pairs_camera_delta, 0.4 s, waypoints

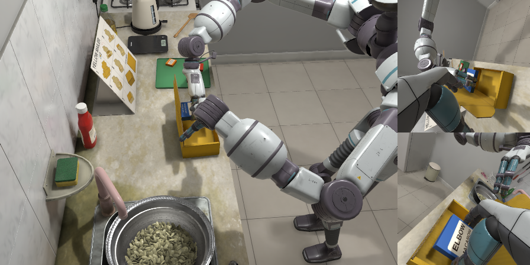R -17 -101 1638, -11 71 70, 15 71 -69, 86, tips 22 5 153, 30 111 155, 6 111 154. L -30 -32 1411, -55 43 72, -32 69 -65, 119, tips 21 14 152, 30 -130 154, 5 -130 154. Base. Camera 2112, 1 -70 -71

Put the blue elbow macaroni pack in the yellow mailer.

R: position x=+1 y=+56 z=+38 rotation rx=-0.2 ry=-0.5 rz=+0.1 grip=-15 thumb thumb_x=+0 thumb_y=+10 thumb_z=+1 index index_x=+0 index_y=-6 index_z=+1 middle middle_x=+0 middle_y=-3 middle_z=+0 | L: position x=+0 y=+0 z=+0 thumb thumb_x=+1 thumb_y=+0 thumb_z=+0 index index_x=-1 index_y=+0 index_z=+0 middle middle_x=+0 middle_y=+0 middle_z=+0 | base forward=+0 left=+0 turn_left=+0.0
